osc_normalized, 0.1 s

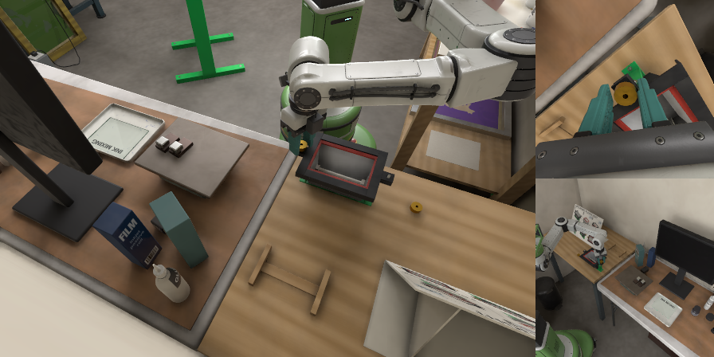R 512 -398 130, 0 0 -100, -29 96 0, 34. Base. Camera 957 -636 692, -55 18 -81, 35 94 -3

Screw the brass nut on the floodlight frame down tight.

[0.000, 0.000, 0.000, -0.002, 0.001, 0.280, 1.00, 0.000, 0.000, 0.000]
